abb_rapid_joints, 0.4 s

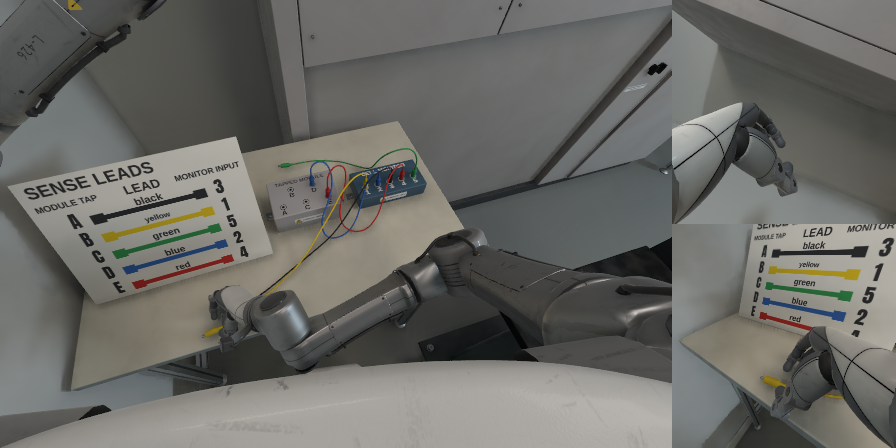R joints 39 12 -100 105 -10 -54 114, 308 232 21, -25 52 -82, 90 43 0, 14, tips 16 30 122, 18 72 124, 7 47 80, -11 44 71. L joints 65 46 -38 119 11 -103 33, 704 250 549, 51 50 -70, -85 18 -49, 13, tips 16 -30 122, 18 -71 124, 6 -47 80, -11 -44 71. Torso joints 862. Base. Head -7 58. Camera 124 -7 696, 52 -6 -85, -12 -99 0
T_ROB_R: MoveAbsJ [39.0,12.2,-100.1,105.1,-10.1,-54.2,114.0], vmax, fine, tool0;
T_ROB_R: g_MoveTo 13.5;
T_ROB_R: Set_thumb [16.2,29.7,122.2];
T_ROB_R: Set_index [17.9,71.8,123.6];
T_ROB_R: Set_middle [6.5,47.0,79.7];
T_ROB_R: Set_ring [-10.6,43.6,71.0];
T_ROB_L: MoveAbsJ [64.6,46.5,-38.3,118.8,10.6,-102.9,33.2], vmax, fine, tool0;
T_ROB_L: g_MoveTo 13.4;
T_ROB_L: Set_thumb [16.2,-29.5,122.0];
T_ROB_L: Set_index [18.2,-71.2,123.6];
T_ROB_L: Set_middle [6.3,-47.0,80.2];
T_ROB_L: Set_ring [-10.7,-43.6,71.1];
Set_torso [862.5];
Set_base [0.0,0.0,0.0];
Set_head [-6.7,58.0];

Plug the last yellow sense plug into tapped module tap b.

T_ROB_R: MoveAbsJ [40.2,10.8,-101.2,101.0,-8.0,-47.8,111.3], vmax, fine, tool0;
T_ROB_R: Set_thumb [16.1,29.4,122.3];
T_ROB_R: Set_index [17.5,71.8,123.4];
T_ROB_R: Set_middle [6.2,47.4,79.3];
T_ROB_R: Set_ring [-10.7,43.6,70.6];
T_ROB_L: MoveAbsJ [64.6,46.5,-38.3,118.8,10.5,-103.0,33.2], vmax, fine, tool0;
T_ROB_L: g_MoveTo 13.5;
T_ROB_L: Set_thumb [16.4,-28.9,122.0];
T_ROB_L: Set_index [18.1,-71.1,123.6];
T_ROB_L: Set_middle [6.7,-47.1,80.0];
T_ROB_L: Set_ring [-10.8,-44.2,70.7];
Set_base [0.0,0.1,0.0];
Set_head [-6.6,58.0];
